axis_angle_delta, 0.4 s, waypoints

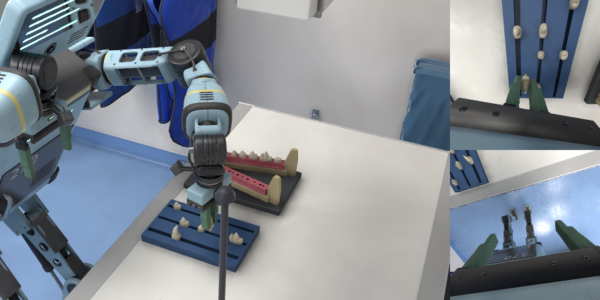R 271 -126 296, 0 0 -100, 0 -100 0, 110. L 570 60 94, 1 0 -100, 19 98 1, 16. Base. Camera 1052 -907 1015, -35 76 -55, 90 44 3

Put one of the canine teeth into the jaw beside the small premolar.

right position: 0.0 0.1 0.0; rotation: -0.89 -0.46 -0.09 0.1
left position: -3.5 8.5 2.5; rotation: 0.00 0.01 -1.00 41.5; gripper: 0.0
base: 0.0 0.0 0.0
